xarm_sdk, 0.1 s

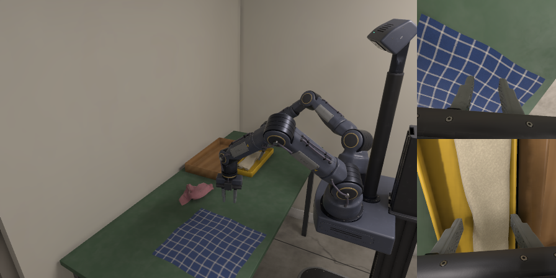R 648 -364 50, 35 0 -94, 94 0 35, 72. L 509 262 142, 0 0 -100, -95 -32 0, 37. Base. Camera 7 1233 922, 48 -78 -40, -86 -51 -4
right.set_servo_cartesian([647.6, -364.0, 49.6, 159.7, 0.0, 89.8])
right.set_gripper_position(555)
left.set_servo_cartesian([508.8, 261.5, 141.5, -179.8, -0.1, -71.3])
left.set_gripper_position(284)
base.move(0.0, 0.0, 0.0)

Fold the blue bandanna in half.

right.set_servo_cartesian([639.7, -363.4, 75.8, 161.2, 0.0, 89.8])
left.set_servo_cartesian([508.7, 261.6, 141.5, -179.8, -0.2, -71.3])
base.move(-0.2, 0.0, 0.0)
